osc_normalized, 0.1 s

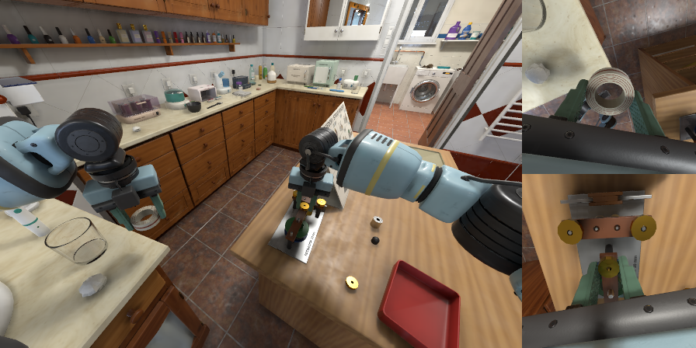R 599 -65 85, 0 0 -100, -19 -98 0, 27. L 429 317 161, 0 -1 -100, 63 -77 1, 56. Base. Head 9 37. Camera 212 13 488, 79 12 -60, 15 -99 0

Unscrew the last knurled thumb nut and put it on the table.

[0.001, 0.002, 0.008, -0.002, 0.002, 0.343, 0.69, 0.000, 0.000, 0.000, 0.000, 0.000, 0.000, 0.12, 0.000, 0.000, 0.000, 0.000, 0.000]
